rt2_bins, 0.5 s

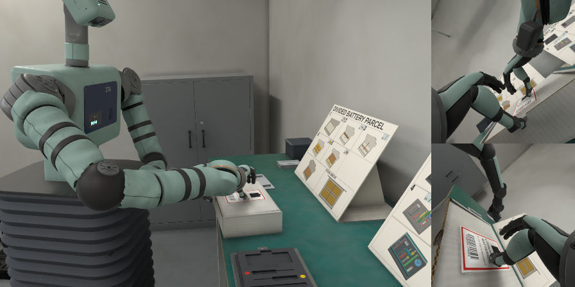R 523 17 85, 17 53 -83, 24 80 55, 41, tips 11 13 104, 18 67 105, 3 67 105. L 442 0 96, 75 27 -61, -54 -29 -79, 69, tips 17 6 103, 18 -75 106, 4 -75 105. Base. Camera 636 -925 463, -20 95 -25, 98 20 -4

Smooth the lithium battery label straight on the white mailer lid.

0 100 130 127 128 128 128 71 129 129 127 128 128 128 128 128 128 127 199 173 128 128 128 64 125 114 132 128 128 128 128 128 128 128 128 128
